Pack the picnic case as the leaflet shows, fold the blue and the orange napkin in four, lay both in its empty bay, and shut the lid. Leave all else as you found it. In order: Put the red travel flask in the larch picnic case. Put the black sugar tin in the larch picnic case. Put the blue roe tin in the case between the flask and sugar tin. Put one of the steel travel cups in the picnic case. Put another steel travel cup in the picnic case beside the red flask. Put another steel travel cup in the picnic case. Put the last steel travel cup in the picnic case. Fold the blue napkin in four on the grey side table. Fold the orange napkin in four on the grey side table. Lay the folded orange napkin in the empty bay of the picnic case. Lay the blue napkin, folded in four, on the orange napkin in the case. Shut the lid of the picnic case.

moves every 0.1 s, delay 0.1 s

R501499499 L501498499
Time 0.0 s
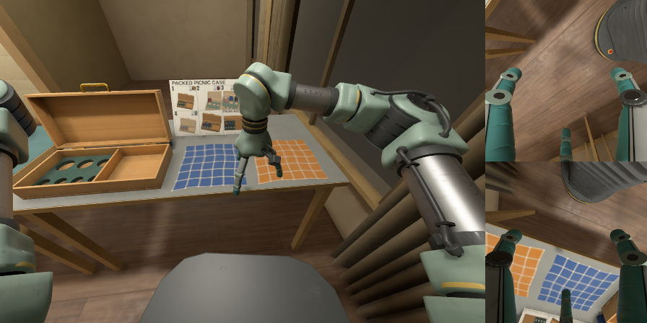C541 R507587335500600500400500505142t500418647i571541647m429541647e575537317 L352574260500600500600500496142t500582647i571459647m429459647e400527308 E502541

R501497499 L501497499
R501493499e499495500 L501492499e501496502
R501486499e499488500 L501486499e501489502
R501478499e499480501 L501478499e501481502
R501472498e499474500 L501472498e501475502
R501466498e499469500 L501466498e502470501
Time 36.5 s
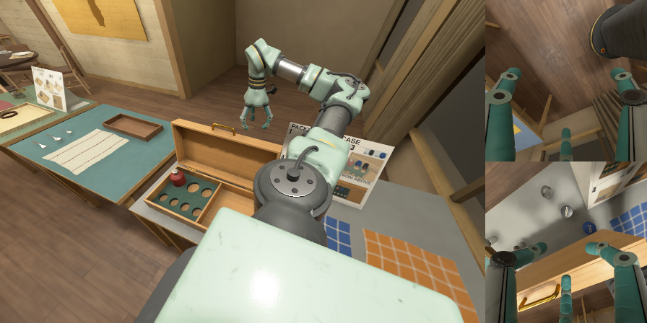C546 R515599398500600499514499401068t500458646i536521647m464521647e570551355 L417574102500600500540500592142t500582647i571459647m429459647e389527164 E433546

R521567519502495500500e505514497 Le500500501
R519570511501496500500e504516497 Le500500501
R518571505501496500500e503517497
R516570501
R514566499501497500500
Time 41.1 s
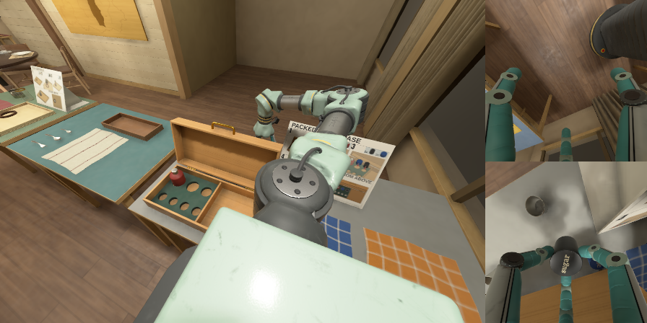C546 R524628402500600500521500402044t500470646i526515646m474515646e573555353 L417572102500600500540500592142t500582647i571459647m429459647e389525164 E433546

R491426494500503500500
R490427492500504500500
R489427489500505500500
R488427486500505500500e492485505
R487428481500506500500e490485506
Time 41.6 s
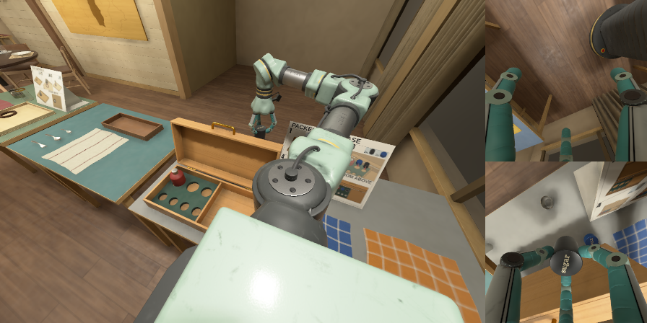C546 R520602399500600501516501401044t500470646i526515646m474515646e573550353 L417572102500600500540500592142t500582647i571459647m429459647e389526164 E433546

R486431476499506500500
R485437466499507500500e495478501
R485446456499507500500e499474497
R484461444500508500500e503477494
R484478436500508500500e505488494
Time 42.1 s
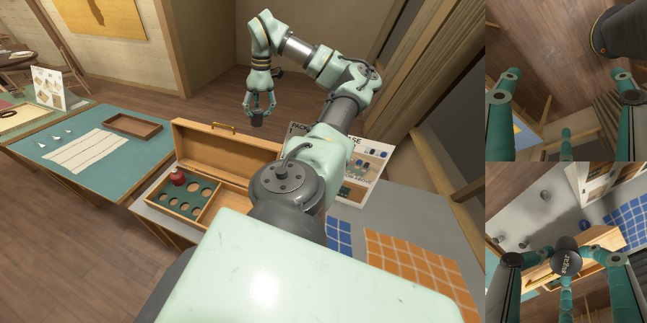C546 R513575385500600500506500400044t500470646i526515646m474515646e571540353 L417572102500600500540500592142t500582647i571459647m429459647e389526164 E433546

R482498432500508500500
R481515434499508500500
R476530440499508501500
R472540448499508501500
R467547458499508501500
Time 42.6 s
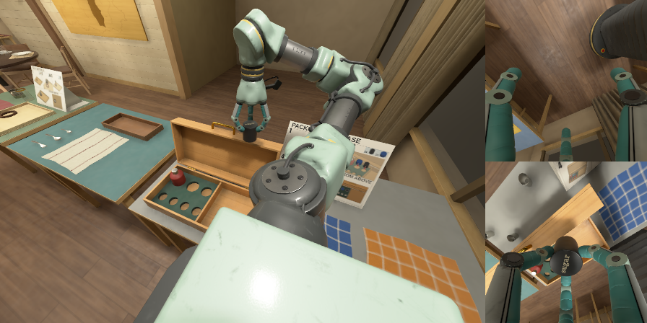C546 R506579363500600501496501400044t500470646i526515646m474515646e572543353 L417572102500600500540500592142t500582647i571459647m429459647e389525164 E433546

R463551466499508500500
R459552476499508500500
R456553484500508500500i487494495m513491495
R454553492500508501500
R452554498500507501500
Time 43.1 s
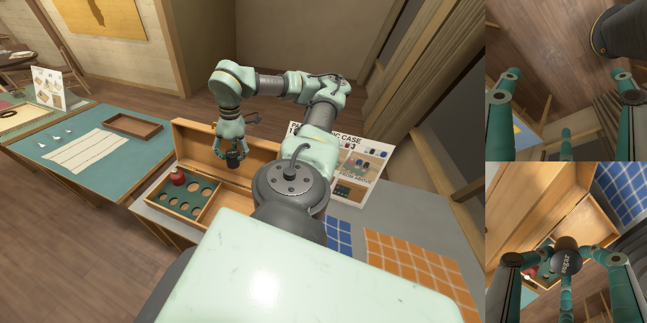C546 R490600352501600500485500401044t500470646i526515646m473515646e560550361 L417572102500600500540500592142t500582647i571459647m429459647e389525164 E433546

R452553503500507501500
R452553507500507501500
R453553510500506501500
R454552511500506501500
R459550512501505501500e455519508
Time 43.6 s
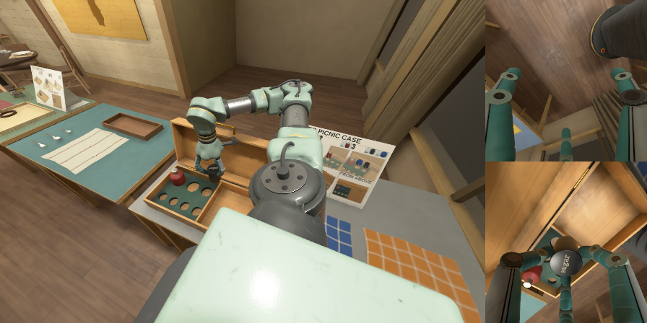C546 R469624354500600500475500403044t500470646i526515646m473515646e537559370 L417572102500600500540500592142t500582647i571459647m429459647e389525164 E433546

R465546511501505500500e460519505
R475539509
R483530506
R492520503500501501500
hold
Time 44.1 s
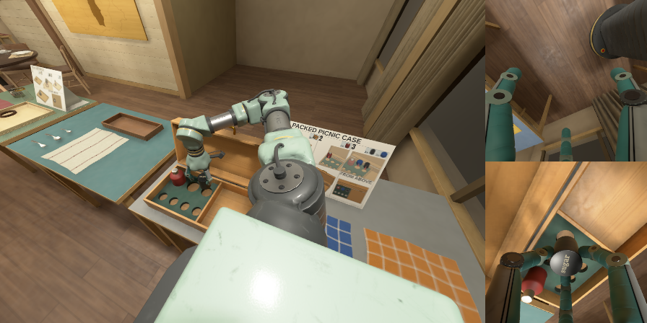C546 R459639358501600500471500404044t500470646i526515646m473515646e527564371 L418572102500600500540500592142t500582647i571459647m429459647e390525163 E433546

hold
hold
Ri488492495m514493495
hold
R501504500
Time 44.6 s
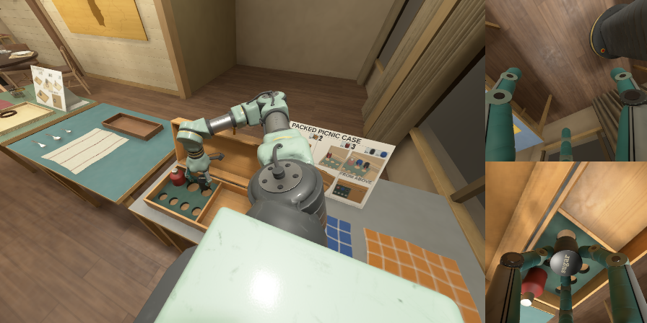C546 R458641358500600500471500404044t500470646i526515646m473515646e526565371 L418572102500600500540500592142t500582647i571459647m429459647e389525164 E433546

R502513500
R502520500499500500500
R502522499
R501519499
R501516499
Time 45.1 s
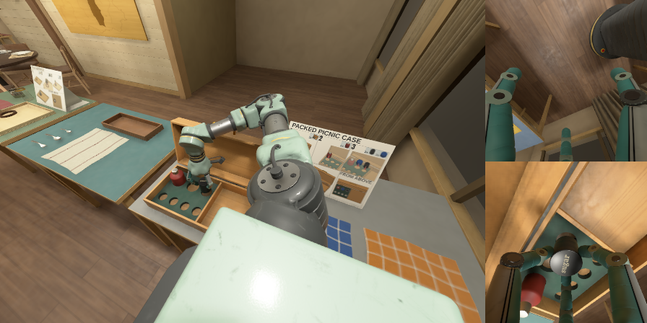C546 R458647358500600499471499404044t500470646i526515646m474515646e525567371 L418572102500600500540500592142t500582647i571459647m429459647e389525164 E433546

R501513500
R501512499
R501512499
R501512499i487494495m513492495
R501510500
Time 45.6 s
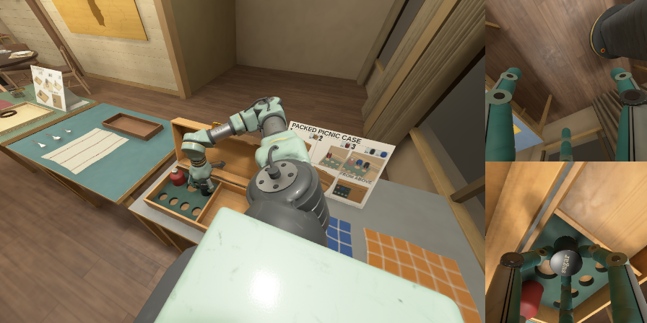C546 R458653358500600499471499404044t500470646i526515646m474515646e524570370 L418572102500600500540500592142t500582647i571459647m429459647e389525164 E433546

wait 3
R501499499
hold
Rt500508498i490495497m510494497
Rt500503499i497498499m503498499
Rt500499500i501500500m499500500
Rt500498500i502501500m498501500
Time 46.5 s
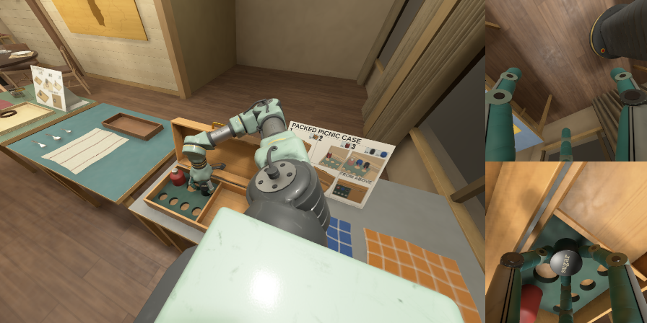C546 R458655358500600499471499404047t500469646i527515646m472516647e524571370 L418572102500600500540500592142t500582647i571459647m429459647e390525164 E433546

Rt500497500i503502500m498502500
Rt500497500i503502500m497502500
hold
Rt500498500i502501500
R501496500t500498500
R501483499
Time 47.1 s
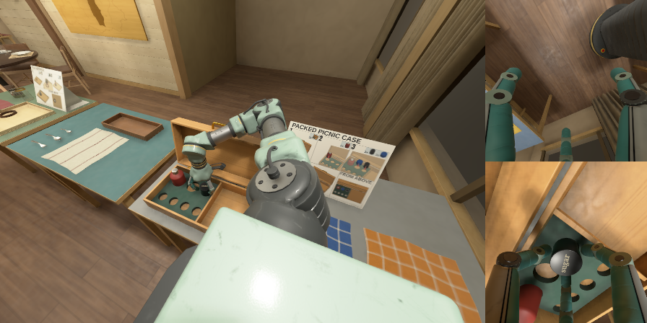C546 R458655358500600499471499404055t500465646i530518646m469518647e524571370 L418572102500600500540500592142t500582647i571459647m429459647e389525164 E433546

R503466499500498500500t500496500i504502500m497502500
R507448497499494501500t500489500i510505500m491505500
R512437496499489501500i509505500
R517433494498483501500t500493500
R522434493498479501500
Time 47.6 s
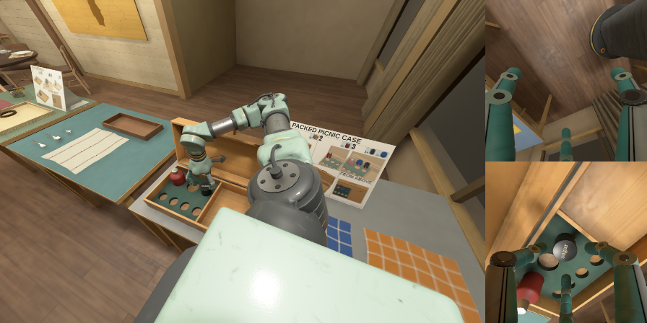C546 R460639357499600498478498403073t500455646i539522646m462522647e530564371 L418572102500600500540500592142t500582647i571459647m429459647e390525164 E433546

R525439494498477502500
R527444495498476502500
R527449496497475502500
R528453497497475502500
R529457499497475503500
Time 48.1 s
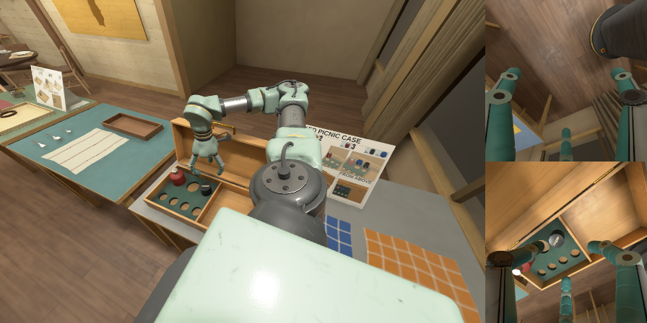C546 R469618356497600496506496400076t500454646i540523646m460523647e540557369 L418572102500600500540500592142t500582647i571459647m429459647e389525164 E433546

R530459500498475503500
R531462503498475503500
R532464505498475503500
R533467507498475504500
R534469510498475504500
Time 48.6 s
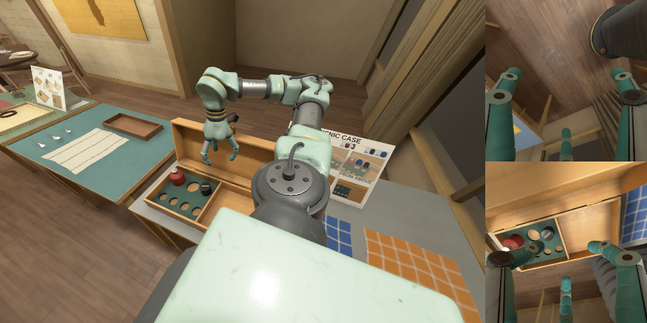C546 R480602356496600491540494408076t500454646i540523646m460523647e553552365 L417572102500600500540500592142t500582647i571459647m429459647e389525164 E433546

R536472514498475504500e531496485
R538475519498475504500e529497484
R540478524498475505500e528496483
R542482528499475505500
R545487533499475505500
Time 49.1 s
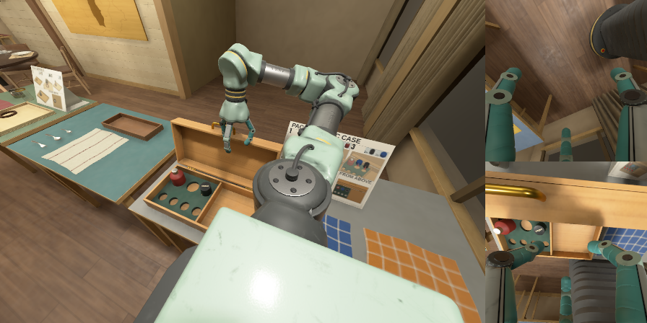C546 R496591363493599486571495430076t500454646i540523646m460523647e568550357 L417572102500600500540500592142t500582647i571459647m429459647e389525164 E433546

R547492537499475505500
R549499541498475506500
R550506544498475507500e517488485
R551516545498476507500e512492489
R550527543498476507500e507498494
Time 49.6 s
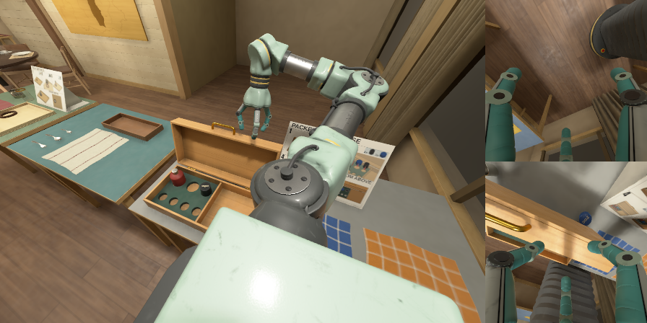C546 R512589377491598481589500454076t500454646i540523646m460523647e576545350 L417572102500600500540500592142t500582647i571459647m429459647e389526164 E433546

R545539536498477508500
R539550526498477508500
R530560511498479508500
R522565499498482508500
R514568487498485507500e505522498
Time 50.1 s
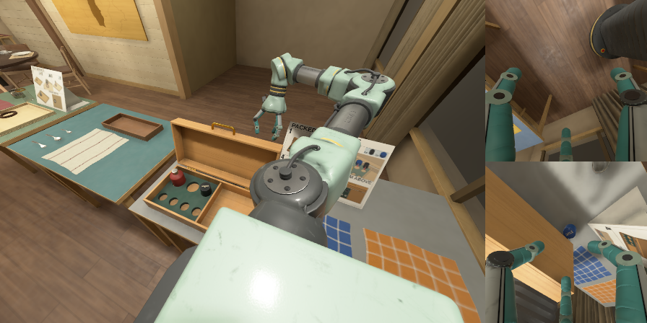C546 R530608390487595473599510487076t500454646i540523646m460523647e578547348 L417573102500600500540500592142t500582647i571459647m429459647e389526164 E433546

R507568480498487506500e505523497
R502568475498489506500e503524499
R499566474498491505500e500522500 Le500501501
R498561476498493504500e497520502
R498554480499495503500e494518505
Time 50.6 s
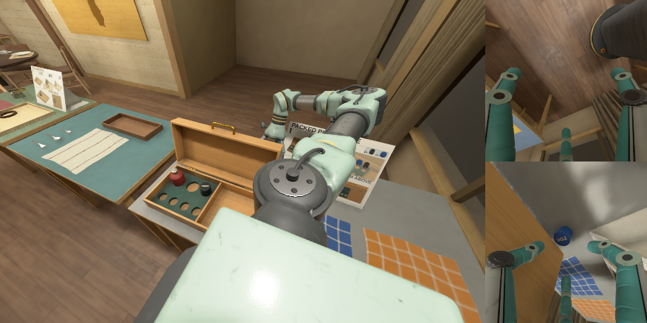C546 R532635382484593467598518503076t500454646i540523646m460523647e579556348 L417572102500600500540500592142t500582647i571459647m429459647e389525164 E433546

R498544486e494514504
R499534491500498502500e494511504
R500520495e495508504
hold
R501503499
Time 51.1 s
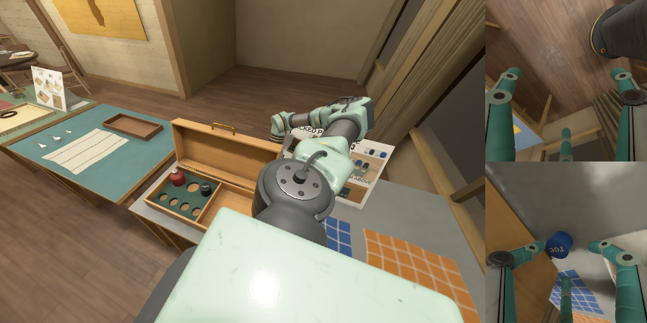C546 R531652378483592465598521507076t500454646i540523646m460523647e577561349 L417573102500600500540500592142t500582647i571459647m429459647e389526164 E433546

hold
hold
hold
R499505495
R496512491
R495517488
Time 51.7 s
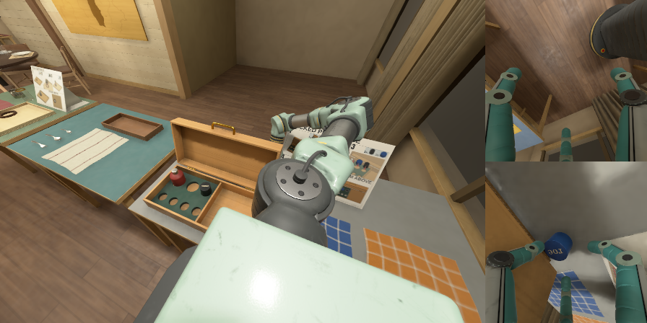C546 R531653377483592466598521507076t500454646i540523646m460523647e577561350 L417572102500600500540500592142t500582647i571459647m429459647e389526164 E433546

R495518488
R496517489
R496516490
R497515492
R497513493e496507502
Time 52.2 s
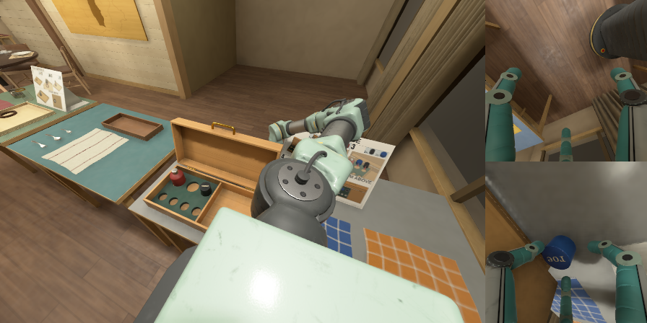C546 R529660373483592465598521507076t500454646i540523646m460523647e575563351 L417572102500600500540500592142t500582647i571459647m429459647e389526164 E433546

R498509495
R499504497
hold
Rt500504500i496498500m504498500
Rt500505500
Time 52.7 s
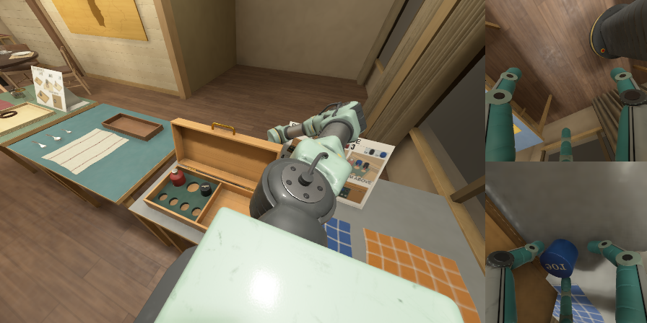C546 R528664372483592466598521507076t500454646i540523646m460523647e574565351 L417573102500600500540500592142t500582647i571459647m429459647e389526164 E433546

Rt500505500i496498500m504498500
Rt500505500i496498500m504497500
Rt500505500i496498500m504497500
Rt500501500i499500500m501499500
Rt500504499i495497499m506497499
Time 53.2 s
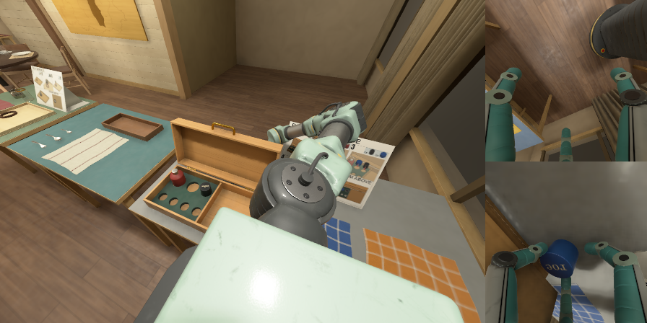C546 R528664372483592466598521507065t500460647i535520646m465520647e575565351 L417573102500600500540500592142t500582647i571459647m429459647e389526164 E433546

Rt500508498i490494497m511493497
Rt500511497i487492496m514491495
Ri490494497m512491496
Rt500513497i492495498m512489496
Ri496498500m510488497
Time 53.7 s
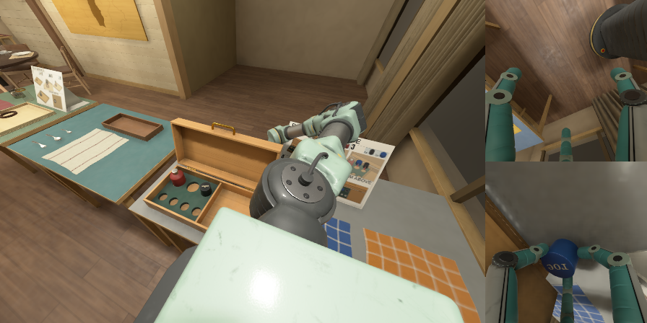C546 R528664372483592466598521507053t500461646i523513643m469521645e575565351 L417573102500600500540500592142t500582647i571459647m429459647e389526164 E433546

Rt500511498i499500500m509488497
Rt500508499i503502502m506489499
Rt500506499i506503502m503490499
R501499502t500504500i508504503m501492500
R500498507t500503500i507504502m501494500
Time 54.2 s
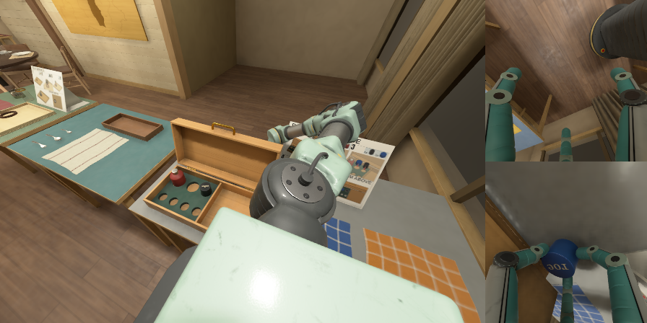C546 R528664372483592466598521507054t500462646i524514645m468521646e574565351 L417573102500600500540500592142t500582647i571459647m429459647e389526164 E433546

R498498515i505503501m501495500
R497498522i503502500
R497498527t500504499i501500500m504495499
R497498530t500505498i498499499m506494498e472493520
R497498531t500507498i496498499m508492497e467491522
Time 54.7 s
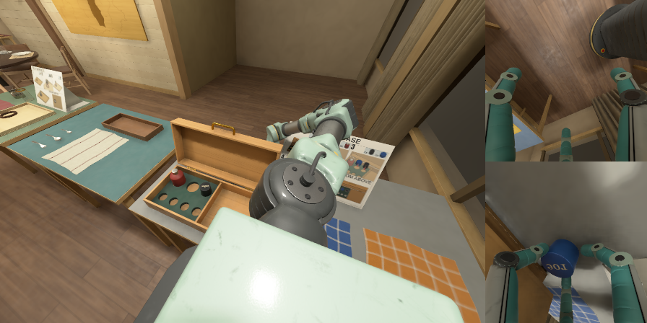C546 R528663379483592465598521507060t500461647i530517646m466520647e570565354 L417573102500600500540500592142t500582647i571459647m429459647e389526164 E433546

R497498531i495498499e463490523
R497498532t500509498i495497498m510490497e459492523
R497498532i496498499m509490497
R497498532i499499500m508491498
R497499530t500507499i501500501m506491498
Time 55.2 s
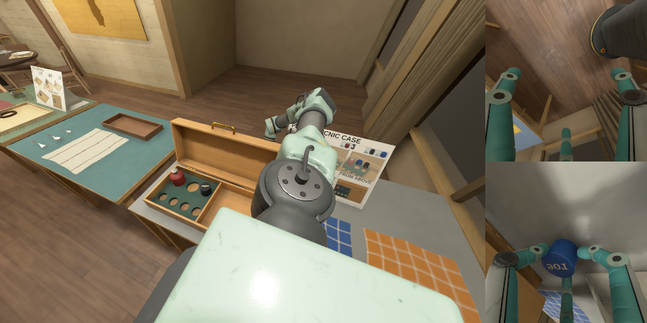C546 R526663392483592465598521507054t500461646i524514644m468521646e556561363 L417572102500600500540500592142t500582647i571459647m429459647e389526164 E433546

R497499526t500506499i503502501m504492499
R498500521t500504499i504502501m502493499
R498500514i505503501m502494499
R499499508t500503500m502495499
Rt500506499i501500500m506494498
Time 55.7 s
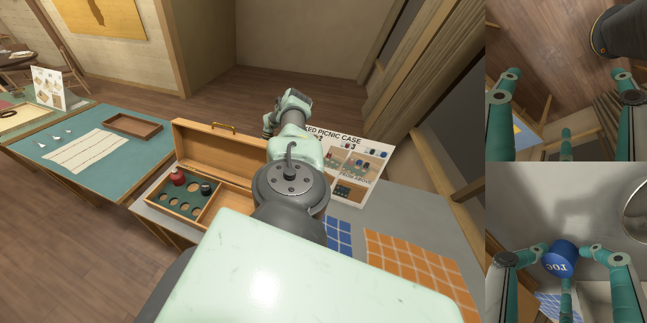C546 R526663402483592465598521507059t500461646i529517646m465520647e540563368 L417572102500600500540500592142t500582647i571459647m429459647e389526164 E433546

Rt500509498i495497498m512491497
Rt500511497i492495497m514490496
Rt500510498i493496498
Rt500507499i498499500m508492498
Rt500502500i502501501m502497500
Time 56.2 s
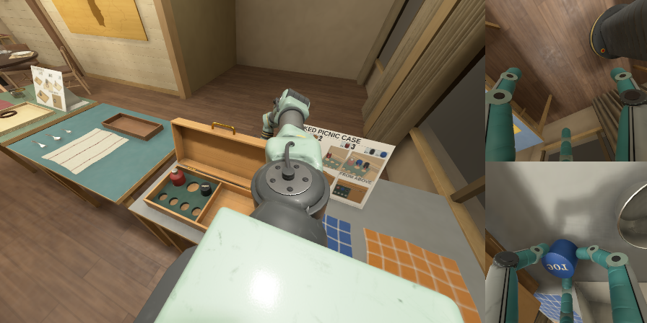C546 R525663402483592465598521507052t500462646i522513643m467521646e539564369 L417572102500600500540500592142t500582647i571459647m429459647e389526164 E433546

Rt500499500i505503501m498500500
Rt500498500i506503501m497501500
Rt500496500i506503501m497501500
Rt500496500i506503501m496501500
Rt500493500i510506501m494502500
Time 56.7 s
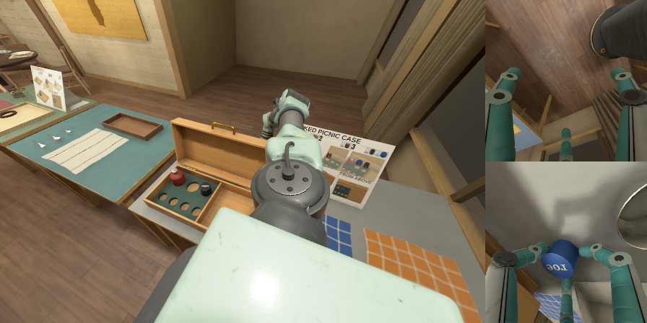C546 R525663402483592465598521507061t500459647i528516645m464522647e539564368 L417572102500600500540500592142t500582647i571459647m429459647e389526163 E433546

Rt500496500i510506501m496501500
Ri508505501
hold
R501499498501500499500
R501498496504500497500
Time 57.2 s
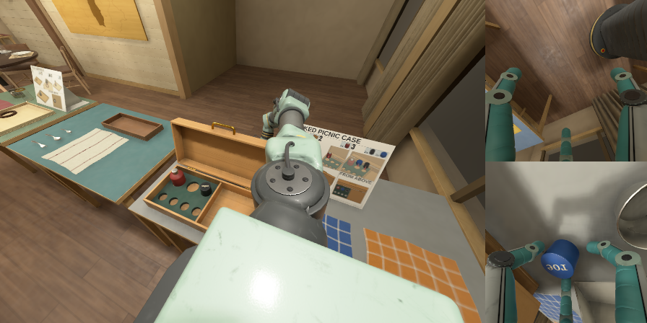C546 R525663402483592466598521507075t500454647i539522646m460523647e540563368 L417572102500600500540500592142t500582647i571459647m429459647e389526164 E433546

R500498493509500495500i501501500
R498497491514500493500
R497497490518500492500e549490483 Le500501501
R495496491519500492500e540491484
R497495492520500491500e529489489
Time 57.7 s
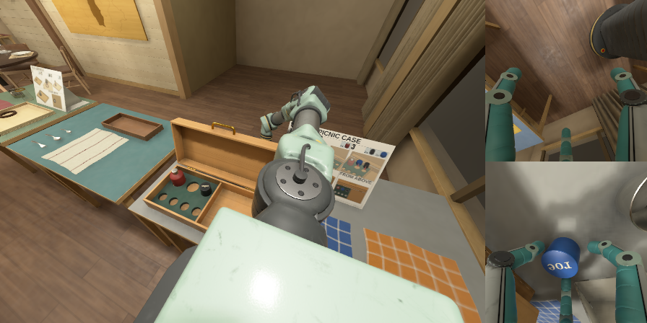C546 R525664400490597478599512509076t500454647i540523646m460523647e552560365 L417572102500600500540500592142t500582647i571459647m429459647e389526164 E433546

R496494494518500492500
R496495495515500494500
hold
hold
hold
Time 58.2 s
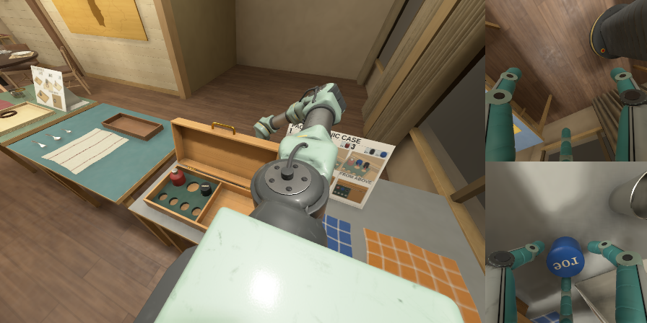C546 R524662398500600499599501510076t500454647i540523646m460523647e561557361 L417572102500600500540500592142t500582647i571459647m429459647e389526164 E433546

Rt500504500i497498500m504498500
Rt500505500i496497500m504497500
Rt500505500m504497500
Rt500505500i496498500m504497500
Rt500505500i496498500m505498500
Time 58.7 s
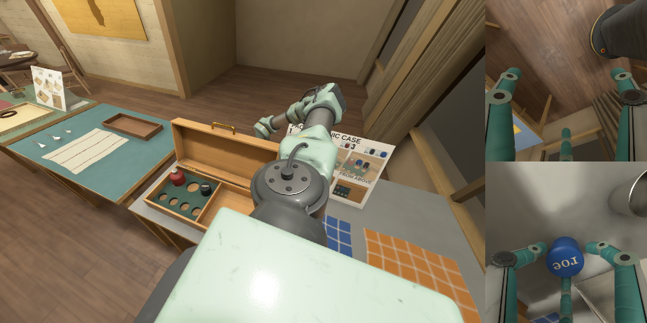C546 R524663398500600499599500510067t500459647i536521646m464521647e561557361 L417572102500600500540500592142t500582647i571459647m429459647e389526164 E433546

Rt500505500i496498500m505498500
Rt500505500i496498500m505498500
Rt500501500i496498500m505497500
Rt500499500i496498500m505497500
Ri496498500m500499500
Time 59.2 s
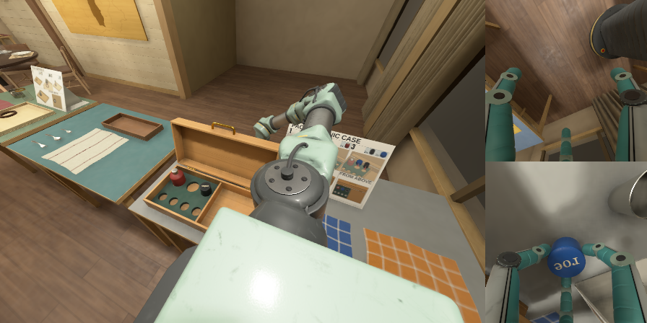C546 R524663398500600499599500510056t500463647i531518647m470518647e561557361 L417572102500600500540500592142t500582647i571459647m429459647e389526164 E433546

R500499499501500500500t500505499i497498499m504497498
Rt500510498i491495498m509495497
Rt500514496i486492495m515492494
R501498499m515492495
Rt500511497
Ri486492495
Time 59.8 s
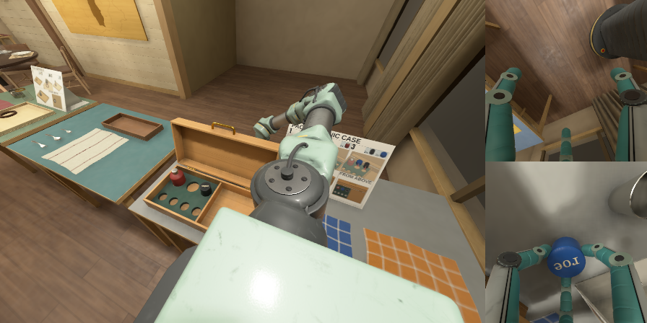C546 R524663398500600500599500510052t500466646i530518646m471517646e561557361 L417572102500600500540500592142t500582647i571459647m429459647e389526164 E433546

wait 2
R501487499
R501474499
R500456499
R500443499500501500500
R499431500500504500500
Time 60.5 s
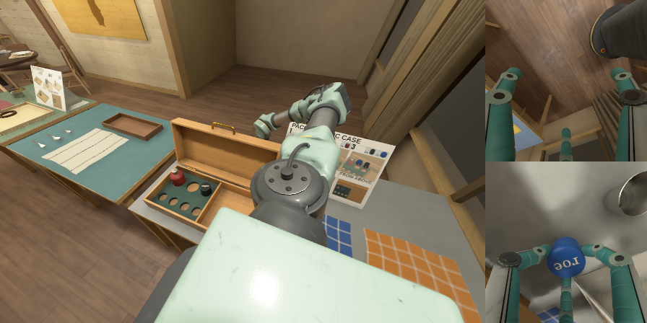C546 R524657398500600500599500510052t500466646i530518646m471517646e565555359 L417572102500600500540500592142t500582647i571459647m429459647e389526163 E433546

R498424501500509500500e519487487
R495420502500515500500e516488488
R493419503500521500500e510489492
R492420502500525500500e503489497
R491423500499529500500e500489499
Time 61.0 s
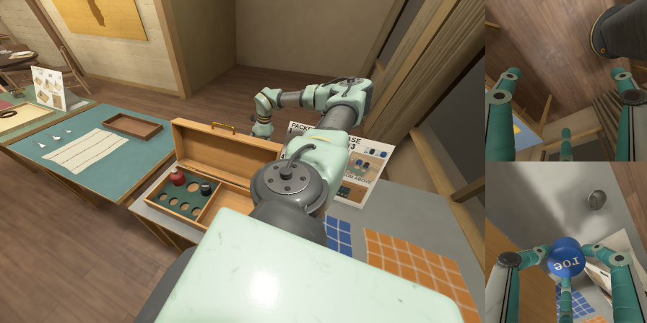C546 R522625399500600500600500493052t500466646i530518646m471517646e573549353 L417572102500600500540500592142t500582647i571459647m429459647e389526164 E433546

R491428497499530500500e497489501
R491433494499531500500e496491502
R491440490500531500500
R491446487500532500500
R492453482500532500500
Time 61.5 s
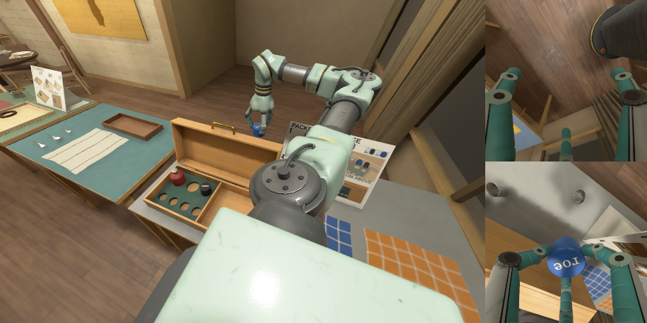C546 R518598398499600500588501453052t500466646i530518646m471517646e572545353 L417572102500600500540500592142t500582647i571459647m429459647e389526164 E433546

R492458478500532500500
R493465472500531500500
R493471468500531500500i485493495m514493496
R493478462500531500500e503503498
R492485459499532500500
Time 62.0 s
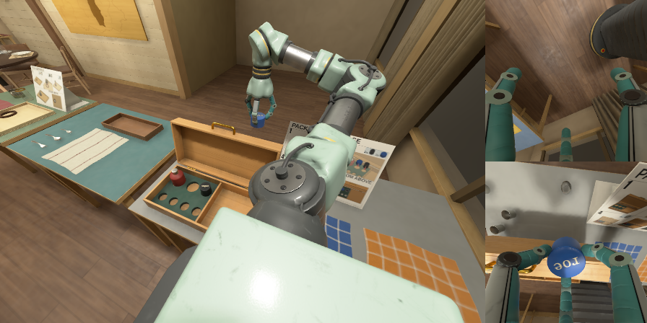C546 R515584390500600501563501423052t500466646i530518646m471517646e573542352 L417572102500600500540500592142t500582647i571459647m429459647e389526164 E433546

R491492455499532500500
R490498454499532500500
R488504453500531500500
R486509454500531500500
R483514456500532500500
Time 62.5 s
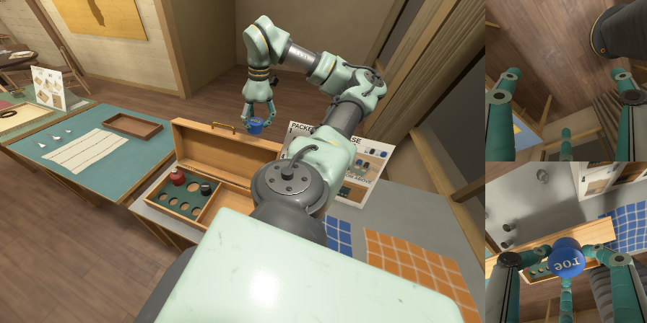C546 R511581373500600500524501403052t500466646i529518646m471517646e574546352 L417572102500600500540500592142t500582647i571459647m429459647e389525164 E433546

R480518459499532500500m515493495e485520513
R477522463499532500500e481519515
R474525468499532500500e477517516 Le499501501
R471527473500532500500
R467528478500532500500
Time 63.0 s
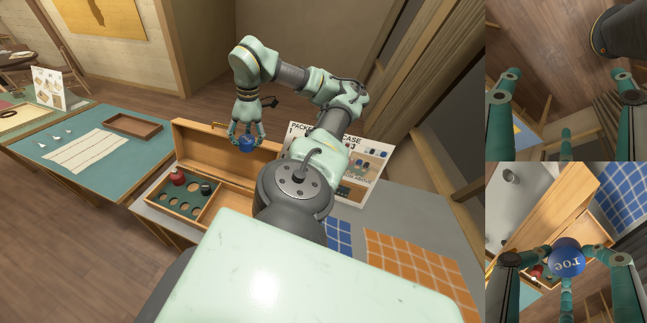C546 R502590356500600500477501403052t500466646i529518646m471517646e567554357 L417572102500600500540500592142t500582647i571459647m429459647e389525164 E433546

R463530484500532501500
R461531490500532501500
R458532495500532501500
R456532500500532500500
R453534504500532500500
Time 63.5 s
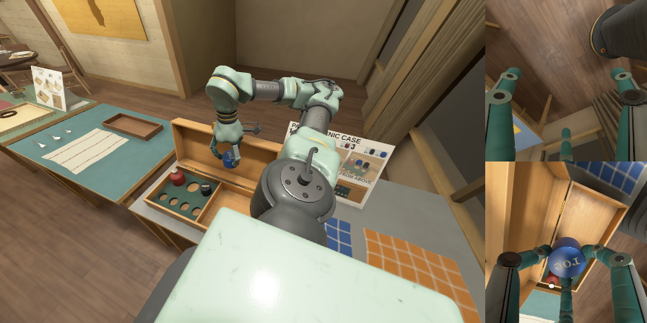C546 R488602352500600501442501419052t500466646i529518646m471517646e556554363 L417572102500600500540500592142t500582647i571459647m429459647e389526164 E433546

R452535507500532501500
R450536510500532501500
R449537512500532501500m516494495
R447539515500532501500
R447542518500532501500
